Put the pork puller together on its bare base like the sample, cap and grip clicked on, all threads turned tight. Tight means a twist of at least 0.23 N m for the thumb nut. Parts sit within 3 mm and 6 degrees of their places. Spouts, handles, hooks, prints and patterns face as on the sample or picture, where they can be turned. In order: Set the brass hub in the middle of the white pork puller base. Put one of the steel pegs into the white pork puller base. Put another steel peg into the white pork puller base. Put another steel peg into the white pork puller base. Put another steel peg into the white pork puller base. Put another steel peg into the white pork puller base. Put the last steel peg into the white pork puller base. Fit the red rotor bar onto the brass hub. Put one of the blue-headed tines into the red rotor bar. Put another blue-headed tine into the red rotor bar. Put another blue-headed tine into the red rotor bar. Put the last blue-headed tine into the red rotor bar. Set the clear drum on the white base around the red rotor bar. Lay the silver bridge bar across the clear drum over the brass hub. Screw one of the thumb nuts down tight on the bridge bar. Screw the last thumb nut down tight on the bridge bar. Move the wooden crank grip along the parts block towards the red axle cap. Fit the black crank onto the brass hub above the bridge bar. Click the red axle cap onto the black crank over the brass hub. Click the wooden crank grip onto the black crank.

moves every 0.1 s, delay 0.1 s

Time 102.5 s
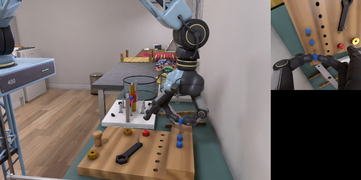C517 R536574407495600503415494553012t500479657i530604672m500514660r470605671e448433397

R488469527500489500500
R482469539500487500500
R478470548500486501500
R475473552500486501500
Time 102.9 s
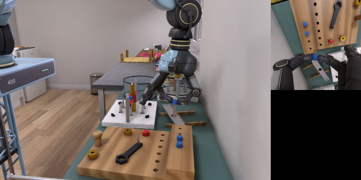C517 R530561420495600502408495538012t500479657i530598675m500514660r470601674e440422404

R475476554500486501500
R475479554501486501500
R474482555501486501500
R474484555501486501500
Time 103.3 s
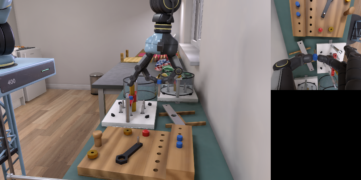C517 R519551444494600501402494517012t500479657i530598675m500514660r470601674e434413413

R474487556500486500500
R474491557500487500500
R474494556501487501500
R476500552501487501500
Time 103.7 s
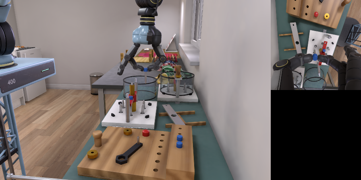C517 R507546469495600499400495497012t500479657i530598675m500514660r470601674e431408423

R479507545501488501500
R484516535501491500500
R489522524501495500500
R494524513500498500500
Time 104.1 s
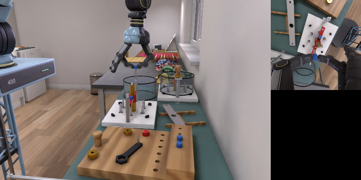C517 R499551487494600499402494481012t500479657i530598675m500514660r470601674e435410429

R497524505
R499523500
R500521500501500500500
R500517500
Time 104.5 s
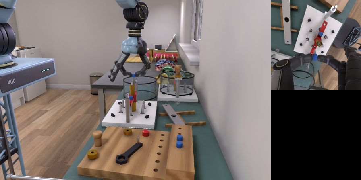C517 R498561489494600498402494480012t500479657i530598675m500514660r470601674e442414430

R500512500
hold
R500501499
hold
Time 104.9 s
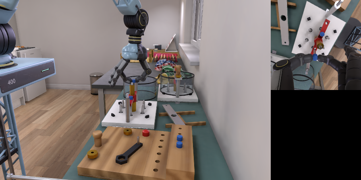C517 R498565489494600499402494480012t500479657i530598675m500514660r470601674e444416430

R500500500
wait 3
R499502500
R498505500499500500500
R498507500
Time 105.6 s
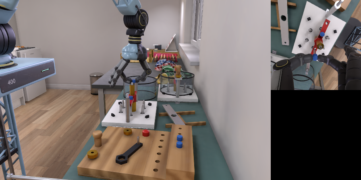C517 R498566489494600499402494480012t500479657i530598675m500514660r470601674e444416431

R499508500
R499507500
R499506500
R500504500
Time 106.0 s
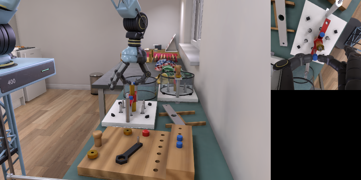C517 R497569489494600498402494480012t500479657i530598675m500514660r470601674e446417432

hold
hold
hold
R499505500
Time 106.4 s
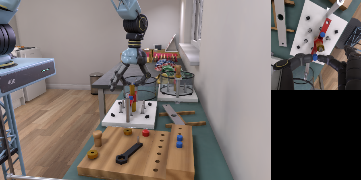C517 R497570489494600498402494480012t500479657i530598675m500514660r470601674e447418432

R499511500
R500517500
R501520500t500503498i500499500m500495497
R500517500t500501499m500498499
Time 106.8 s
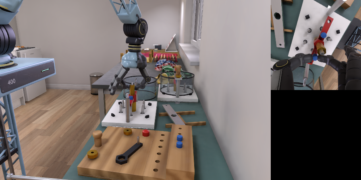C517 R497577489494600498402494480012t500479657i530598675m500514660r470601674e451421433

R500511500t500499500i500501500m500501500
Ri500501500
Rt500499500m500501500
Rt500499500
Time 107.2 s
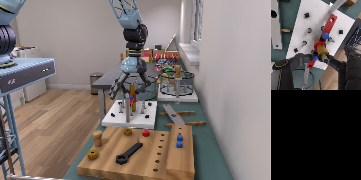C517 R497580489494600498402494480015t500477657i530599675m500516661r470601674e452423434

Rt500496500m500503500
Rt500492501i500508495m500509499r500508495
Rt500492500i500514491m500511499r500514491
Rt500495501i500520487m500508500r500518487
Rt500499500i500516489r500514490
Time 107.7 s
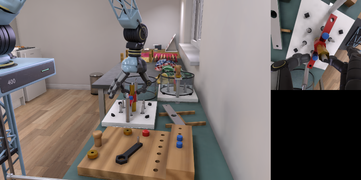C517 R497580489494600498402494480032t500471658i530611668m500526660r470612667e452423434

Rt500501500i500512490r500511491
Ri500506494r500507494
Rr500505496
R500497500t500502500i500506495m500498499
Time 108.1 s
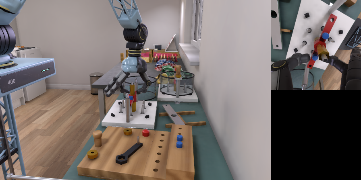C517 R497580489494600498402494480032t500471658i530618662m500526660r470623658e452423434

R500492500t500504499i500504496m500495498r500498502
R500481500t500501500i500506495m500499500r500499500
R500469499t500502499i500502498m500497499r500499501
R502461493500503501500t500499501i500503498m500502501r500502498
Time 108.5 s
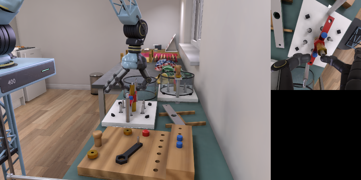C517 R497572489494600498402494480027t500473657i530624658m500524659r470623658e447418432

R506458484500507501500
R512462471501511500500
R518471458501513500500r500503497
R521482448500514501500e485493482
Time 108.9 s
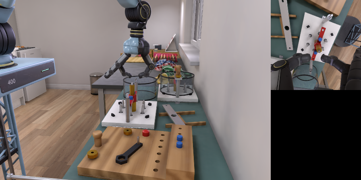C517 R502556477494600500400494495029t500473658i530624658m500525660r470621660e436411425

R523492444500514501500
R523499444500513500500
R523505442500513500500
R523509443499513500500
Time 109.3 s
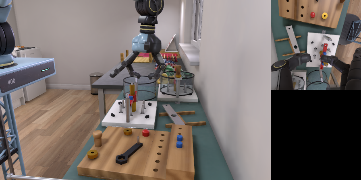C517 R512554453493600502401493515029t500473658i530623658m500525660r470623659e434412416

R523512444499512499500
R522514445499512499500
R521517446500512500500
R521520447500512500500
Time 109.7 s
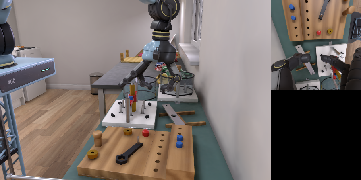C517 R521560428493600503406493533029t500473658i530623658m500525660r470623659e438419405

R521522447499511499500
R520524450499511499500
R518526454499510499500
R515526462499509499500
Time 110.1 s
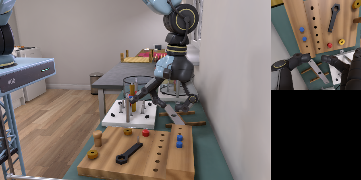C517 R530571406494600503413493548029t500473658i530623658m500525660r470623659e444430396

R511524472500506499500
R507520483500504499500
R504515492
R502508498
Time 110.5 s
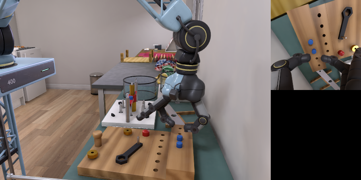C517 R534580397495600504416493554029t500473658i530623658m500525660r470623659e448437391

R500503499
hold
hold
hold
hold
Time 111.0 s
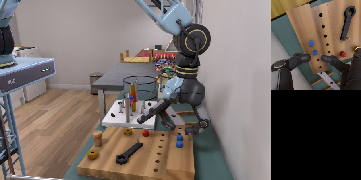C517 R534581397495600504416494554029t500473658i530623658m500525660r470623659e448437391

R500504500
R500508500t500502500m500499500r500502498
R499512500499500500500t500506500m500495500
R499514500
R500512501m500495500
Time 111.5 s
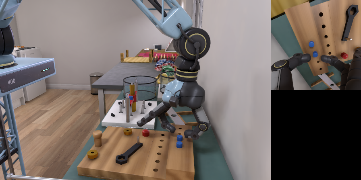C517 R533585397495600503416494554024t500475658i530623658m500523660r470622660e450440391

R500508500t500503500m500495500
R500504500t500502500m500495500
Rt500502500m500495500
Rt500503500m500495500
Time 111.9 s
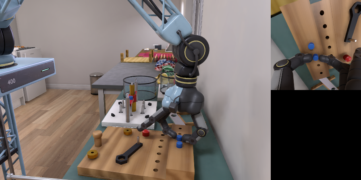C517 R533588397495600503416494554015t500479658i530623658m500517660r470622660e451441391

Rt500499499i500501499m500499499
Rt500501499i500499501m500496498r500501499
Rt500503498i500494505m500494496r500496503
Ri500491507r500492506
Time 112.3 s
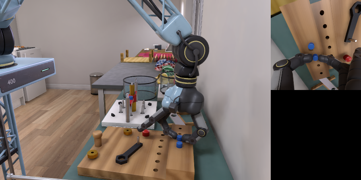C517 R533588397495600503416494554013t500479657i530622660m500516659r470620662e451441391

Rt500505499i500491507m500493497r500492506
R499500500i500492506r500495504
R499494500t500504499i500492505r500499501
R500487500i500492505
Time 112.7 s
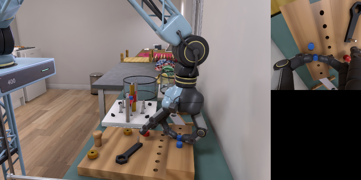C517 R533587397495600503416494554012t500480657i530611668m500515660r470609670e451440391

R500477500i500492505r500499500
R500470501i500492505
R499469503500498501500
R498470507500497501500
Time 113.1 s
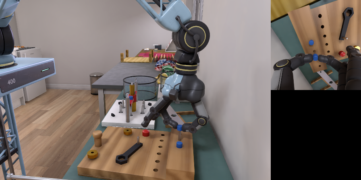C517 R533576397495600503416494553012t500480657i530602674m500515660r470603673e446434392

R493472522500496500500
R487473538500494500500
R483477550500493500500
R481481556500493501500
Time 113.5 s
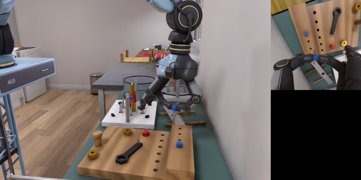C517 R528564412495600502411495546012t500480657i530600674m500515660r470602674e441424400

R479484559500493501500
R480486561501493501500
R480489561501493501500
R480491561501493500500
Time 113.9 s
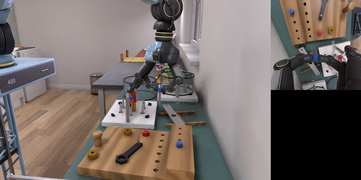C517 R520558439494600502407494537012t500480657i530600674m500515660r470602674e437416411

R479492561501493500500
R479493561501493501500
R480495561500493501500
R480497561500494500500
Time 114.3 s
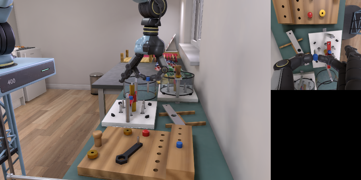C517 R511555466494600501404494526012t500480657i530600674m500515660r470602674e437412423

R480499557501494500500
R482501551501494501500
R486504543501495501500
R489505536501496500500
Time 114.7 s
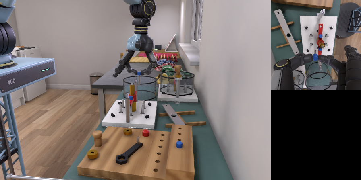C517 R503556489493600501402493518012t500480657i530600674m500515660r470602674e439411433

R490507528501497500500
R492509522500497500500
R495514516
R496517510
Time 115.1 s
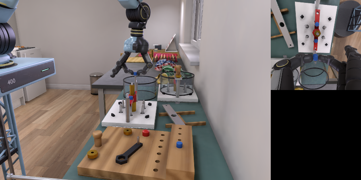C517 R500560499494600500401494514012t500480657i530600674m500515660r470602674e443414438

R498515504501500500500
R499512501
R500507500
R500502500
